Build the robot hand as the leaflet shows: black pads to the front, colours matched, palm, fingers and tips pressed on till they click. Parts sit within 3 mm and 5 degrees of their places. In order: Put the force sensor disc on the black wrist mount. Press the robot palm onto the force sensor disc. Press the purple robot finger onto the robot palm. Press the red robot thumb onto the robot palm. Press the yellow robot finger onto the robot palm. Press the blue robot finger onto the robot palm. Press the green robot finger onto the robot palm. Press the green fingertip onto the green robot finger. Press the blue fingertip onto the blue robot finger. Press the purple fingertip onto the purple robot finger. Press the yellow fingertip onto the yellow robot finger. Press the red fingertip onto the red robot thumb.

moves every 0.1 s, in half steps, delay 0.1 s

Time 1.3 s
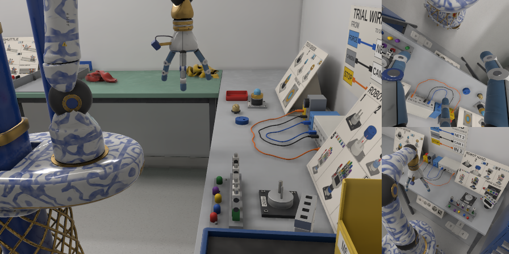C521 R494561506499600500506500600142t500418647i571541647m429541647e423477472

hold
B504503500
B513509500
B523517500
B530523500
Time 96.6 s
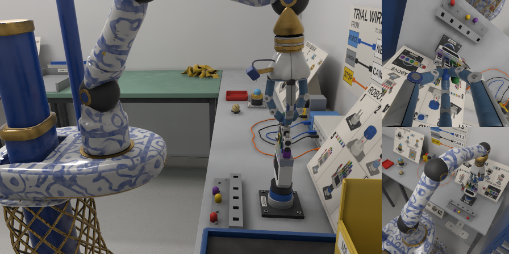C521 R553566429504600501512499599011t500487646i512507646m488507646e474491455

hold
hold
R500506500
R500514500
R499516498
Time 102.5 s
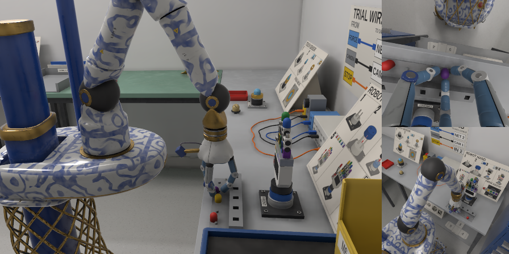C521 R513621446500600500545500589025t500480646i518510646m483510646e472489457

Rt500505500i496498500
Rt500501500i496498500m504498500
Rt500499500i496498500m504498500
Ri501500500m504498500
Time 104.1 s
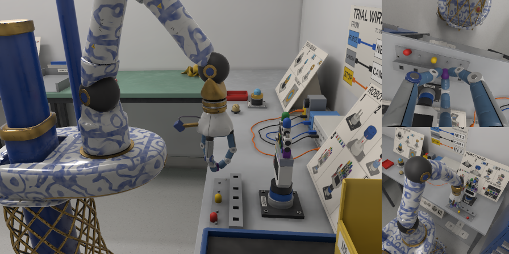C521 R513600446501600500539500592012t500485646i512507646m489506646e457481465

R537404477501486502500
R557420467501486502500t500515492
R570432460501488502500
R577438456500488500500
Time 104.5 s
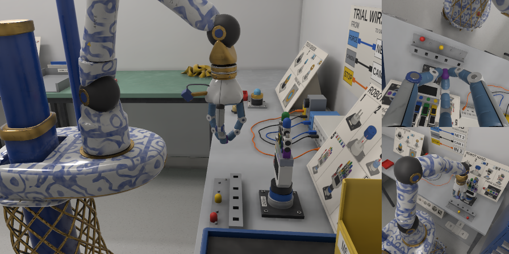C521 R518582443500600500531500595012t500486646i512507646m489506645e453480468

R578440453500488500500
R578440453500488500500
R576442454500488500500
R575452456499488498500
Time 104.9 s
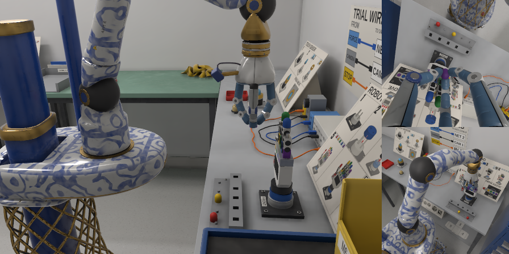C521 R535568434500600500522500598012t500485646i512507646m489506645e463484460

R570470460499488498500
R552504471
R530532481500496500500
R514534490
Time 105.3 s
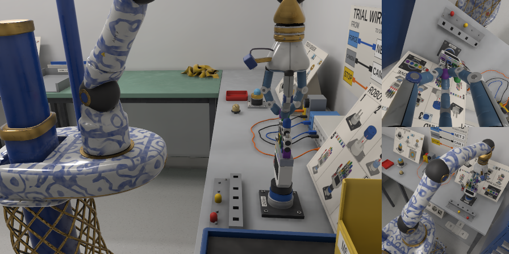C521 R550561425499600500513500599012t500485646i512507646m489506645e474492453

R505522496499498498500t500513493i483490489m515493491
R500510500t500511495i486492492m512494494
hold
Ri486491491
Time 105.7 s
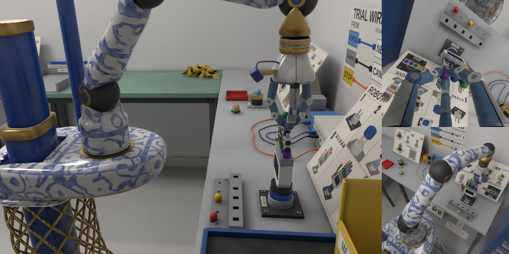C521 R552566423500600500512500599012t500485646i512507646m489507646e476494452

Rm513494493
hold
R500504500501500502500
R502506499501500504500
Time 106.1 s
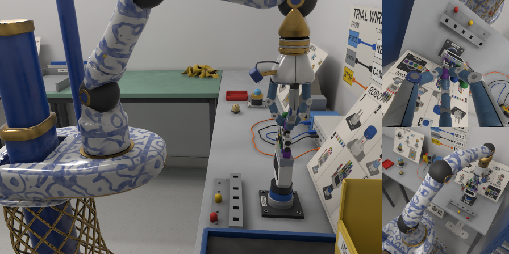C521 R552566423500600500512500599012t500485646i512508646m489507646e476494452

R502508499501500504500
R502510499501500504500
R500510500
R500510500
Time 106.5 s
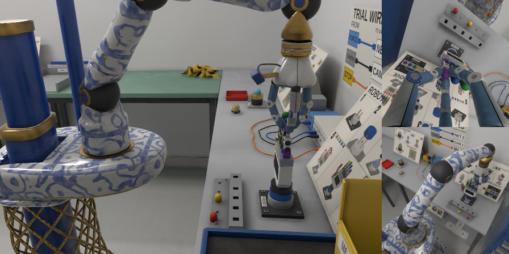C521 R552568423497600501512499599012t500485646i512508646m489507646e478495451

R500508500
R500508500
hold
hold
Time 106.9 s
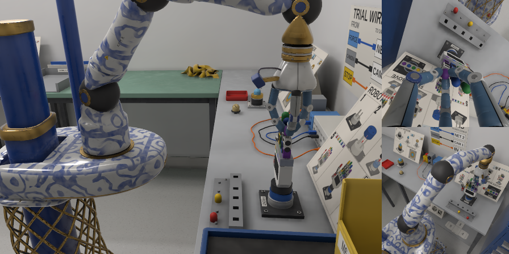C521 R552570423497600501512499599012t500485646i512508646m489507646e478495451

hold
R500506500
R500514500
R500516500
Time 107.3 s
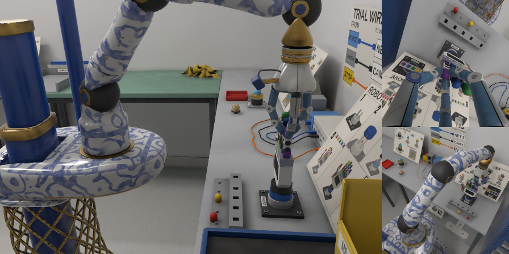C521 R552571423497600501512499599012t500485646i512508646m489507646e478496451

R498516501t499512494i485491491
R499516498t499513493i483490489m515493491
Rt499515492i481489488m517491490
R500508500i480488487m518491489
R500500500t499514493i481488488
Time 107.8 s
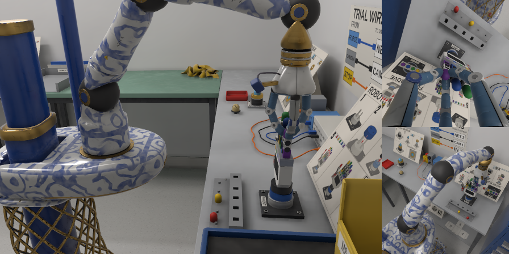C521 R552572423498600501512499599011t500486646i512508646m489507645e478496451

R500496500
R500492500
R500490500t499510495i486491492m512494494
Rt499512494i484490490m514493492
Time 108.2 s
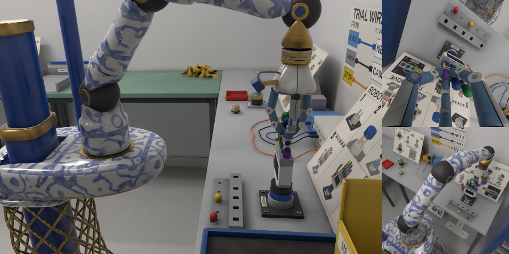C521 R552572423497600501512499599012t500486646i512508646m489507646e478496451

Rt499513493i481489488m516491490
Rt499515492i479488487m518490489
Rt499511494i484491491m514492492
Rt500504498i495497497m505498497
R498492501t500499500i501500500m500501500
Rt500499500i501501500m499501500
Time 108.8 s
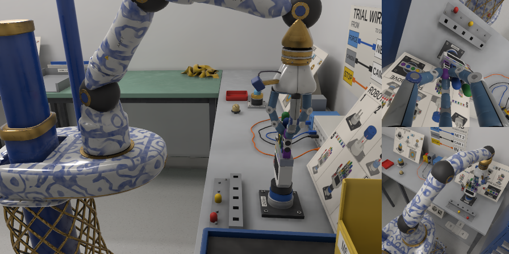C521 R552571423497600501512499599013t500485646i512508646m489507646e478496451

Rt500498500i502501500m499501500
Rt500498500m498501500
R500500500t500496500i504502500m497502500
Rt500497500m496502500
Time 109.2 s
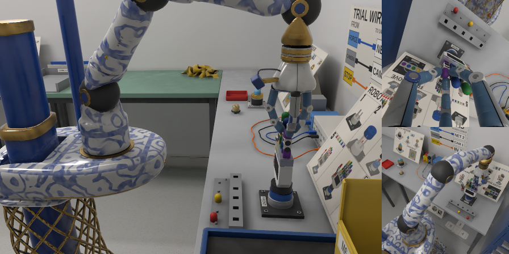C521 R552570423497600501512499599017t500483646i514509647m487509646e478495451

hold
Rt500499500m497501500
Rt500499500i501500500m498500500
hold
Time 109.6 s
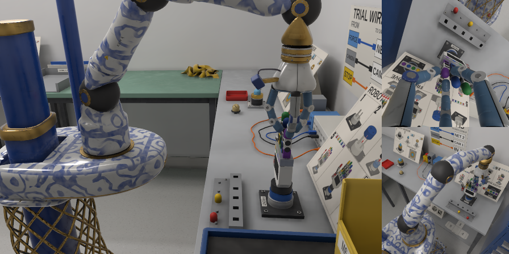C521 R552570423497600501512499599024t500480646i517511647m483511646e478495451

hold
R500478500500502500500
R498456501500508500500
R496446501500518500500
R492450502500528500500
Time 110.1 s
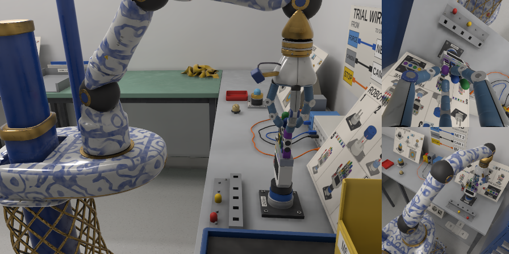C521 R552566423497600501515499599025t500480646i518511647m482511646e478495451

R483464505500534500500
R471482508500538500500
R460504513498538501500
R452524515498538501500
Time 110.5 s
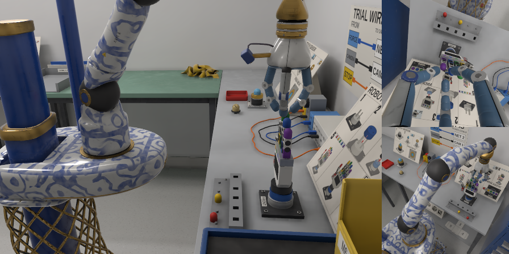C521 R549558424498600501534499594025t500480646i518511647m482511646e474492454

R445538517500540500500
R443544518500540500500
R441546519500538500500
R441546520500538500500
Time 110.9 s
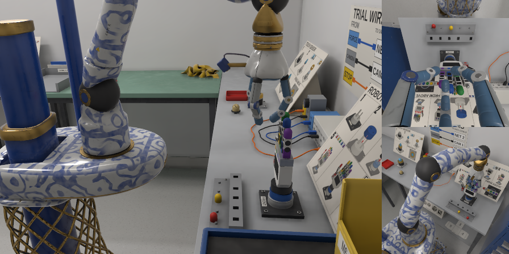C521 R537565428499600501563500578025t500480646i518511647m482511646e465485460

R441546519500538500500
R441546519498538501500
R441546519500538500500
R441548519500538500500
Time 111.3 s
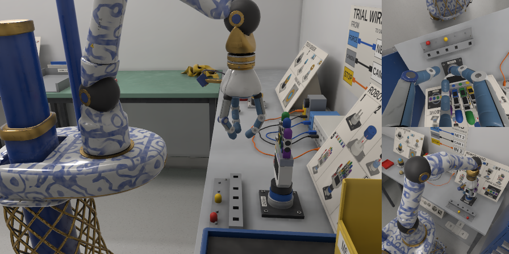C521 R525575432499600500582500557025t500480646i518511647m482511646e457482465

R443548518500538500500
R443550518500538500500
R451562518500536500500
R463578515500534500500
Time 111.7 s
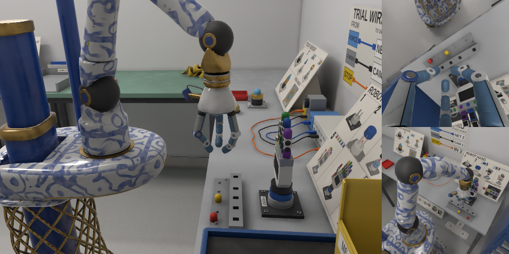C521 R512586436500600500595500532025t500480646i518511647m482511646e452479469

R492588508500524500500
R517590501500512500500
R529580498
R528566496
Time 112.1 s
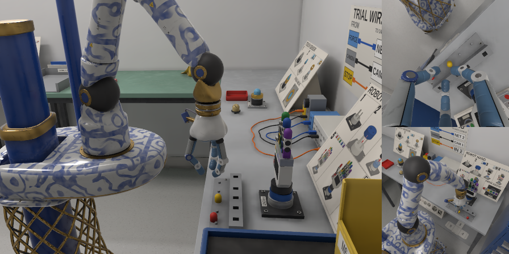C521 R509604438500600500599500514025t500479646i518510647m482511646e460482464

R520542498
R512522499
hold
R502502499
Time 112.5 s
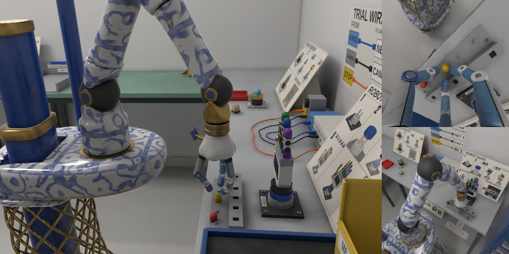C521 R514615437500600500599500514025t500479646i518510647m482511646e469487459

hold
hold
R499518498
R499534498
R499532498
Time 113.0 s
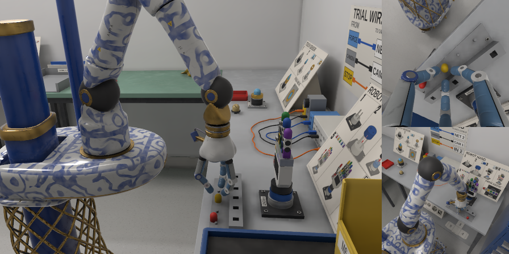C521 R514616437500600500599500514025t500479646i518510647m482511646e470488458

R498520501
hold
R500502500
hold
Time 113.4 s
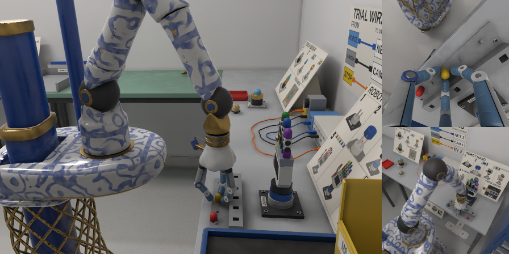C521 R514621437500600500599500514025t500479646i518510647m482511646e473490457

Rt500504500i496497500m504498500
hold
Rt500504500i496497500m504498500
Rt500504500i495497500m504497500
Rt500504500i495498500m504497500
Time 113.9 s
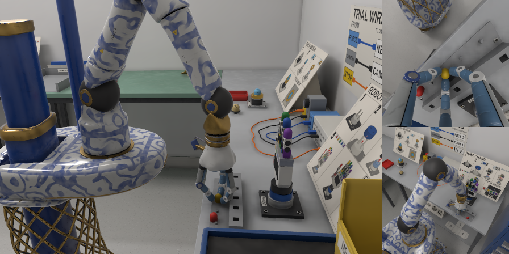C521 R514621437500600500599500514019t500483646i515508647m485509646e473490457

Rt500500501i499500500m504497500
Rt500503498i495497497m505497497
Rt500510495i487492492m512493493
Rt500512494i484491491m514492491
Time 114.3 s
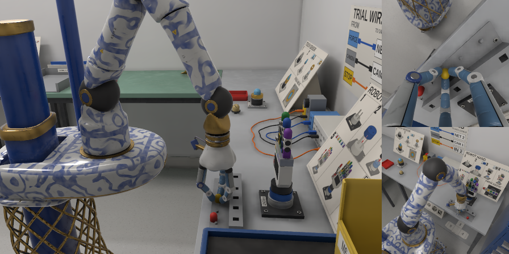C521 R514621437500600500599500514015t500484647i513508648m487507647e473490457

Ri485492491m513493492
Ri486492492
hold
hold
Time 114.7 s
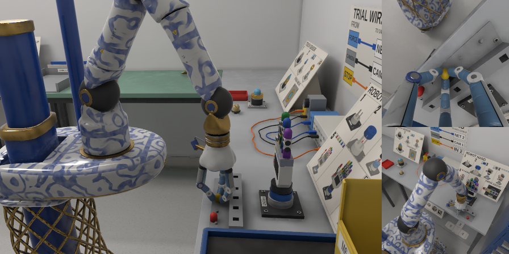C521 R514621437500600500599500514012t500485646i512507646m488507646e473490457

R506476500500498500500
R513450503500496500500
R526424505500492500500
R540410508500490500500t500512494i485491491m515492491
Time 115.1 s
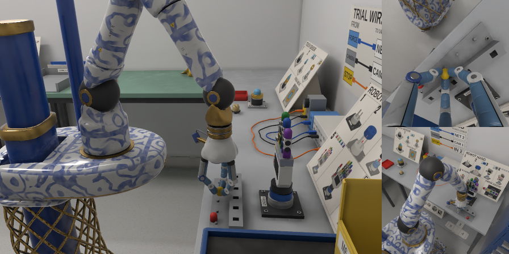C521 R516614437500600500599500516012t500485646i512507646m488507646e470488458

R546402508501488502500t500514493i483490489m517491490
R548398507501486502500t500515492i481488487m518490488
R546398508500486500500
R548396509500486500500
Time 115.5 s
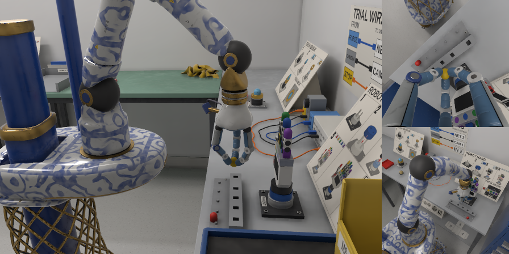C521 R524596439500600500597500524012t500486646i512507646m488507646e464484464

R546398510500488500500
R548398509500486500500
R548400509500486500500
R550404507501486502500
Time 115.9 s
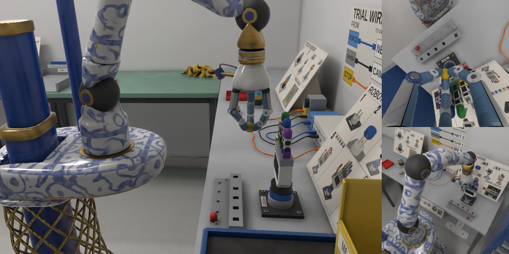C521 R535571441500600499594500535012t500486646i512506646m489507646e462483466

R557426505502488501500
R565454503502490499500
R564496499500494500500
R553528498
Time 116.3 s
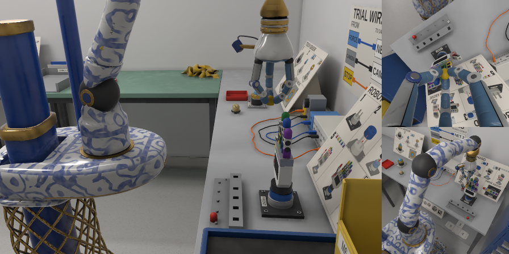C521 R547558442500600500591500542012t500486646i512506646m489507646e468486465

R537532498
R520518498
R506506498
hold
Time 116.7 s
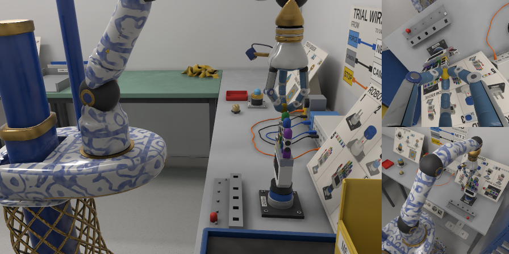C521 R554563441499600500591501542012t500486646i512506646m489507646e476490462

hold
R500500500
hold
R499508498
R499514498
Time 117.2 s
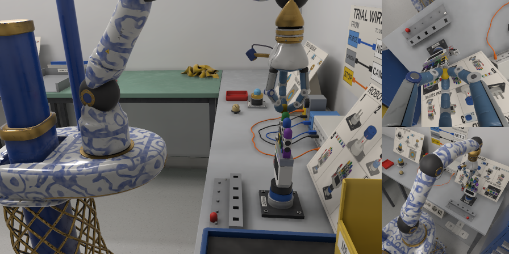C521 R554563441500600500591500542012t500486646i512506646m489507646e476490462

R499514498
R499510498
R500508500
R500508500t500515492i481489488m517489489
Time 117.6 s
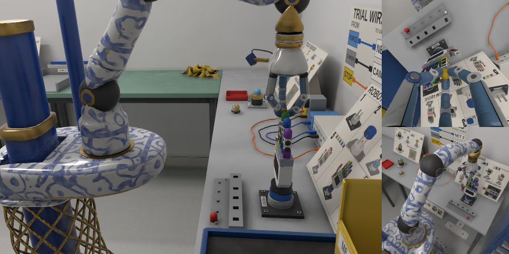C521 R554566441500600500591500542012t500486646i512506646m489507646e476490462

hold
hold
hold
R500506500
R500514500t500513493i484490490m514491491
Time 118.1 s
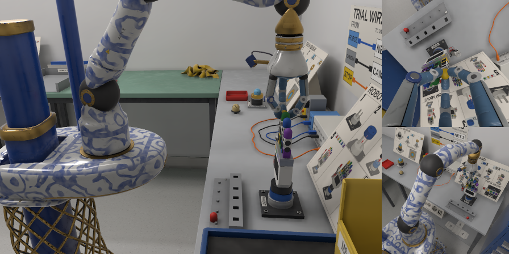C521 R554567441500600500591500542012t500486646i512506646m488507646e477490462

R500518500t500511494i487492492m511492493
R498516501
R500516500t500512494i485491491m513491492
Rt500514493i483490490m515490491
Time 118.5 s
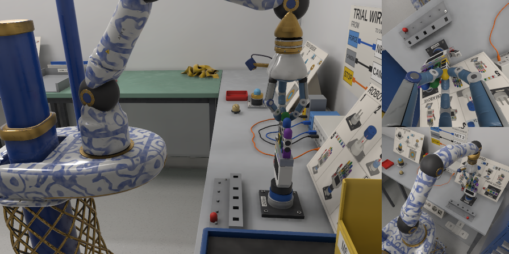C521 R554569441500600500591500542012t500486646i512506646m488507645e477491462

R500506500t500515492i482489488m517489489
R500500500
R500496500
R500490500
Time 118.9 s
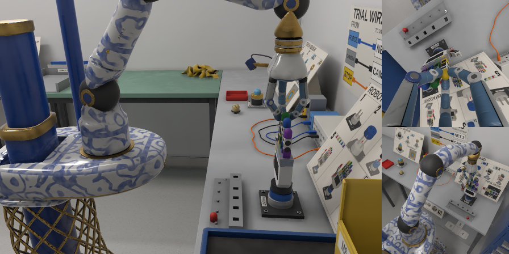C521 R554569441500600500591500542011t500486645i512507646m488507645e477491462

hold
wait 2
Rt500508496i490494495m509494495
R500490500t500501500i499500500m501500500
Rt500499500i501500500m499500500
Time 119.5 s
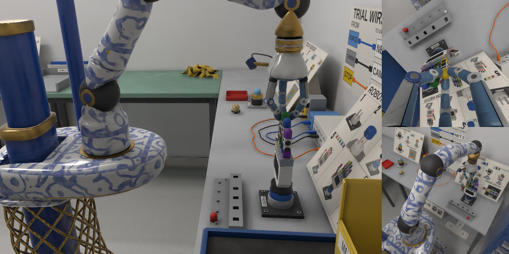C521 R554568441500600500591500542012t500486646i512507646m488507645e477491462

Rt500499499i501501499m499501499
Rt500498499i502501499m498501499
Rt500497500m497502500
Rt500497501i504502501m497502501
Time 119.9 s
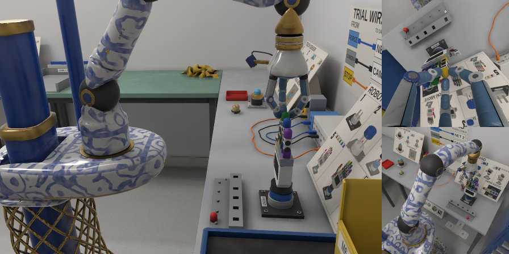C521 R554567441500600500591500542016t500483645i514508646m486508645e477490462

Rt500497501i504502501m497502501
hold
Rt500498500m498501500
Ri501501500m498501500
Rt500499500
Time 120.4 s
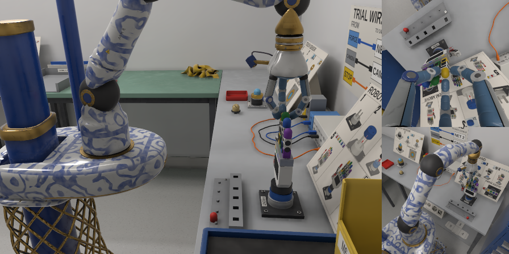C521 R554567441500600500591500542025t500480646i518510647m483510646e477490462

Rm499500501
R498488501
R494468502
R478450502
R451440501
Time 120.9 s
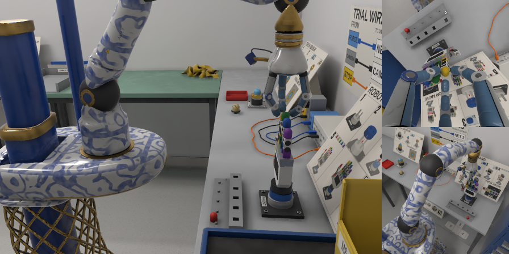C521 R554564441500600500591500542026t500479646i518510647m481510647e476490463

R432458496
R427498485
R434542473
R443570466
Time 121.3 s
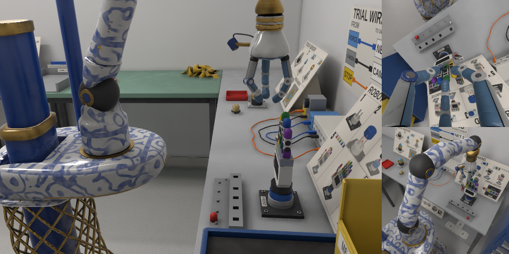C521 R541557440500600500591500542026t500479646i518510647m481510647e464484466

R448584463
R450588462
R450586462
R450588462
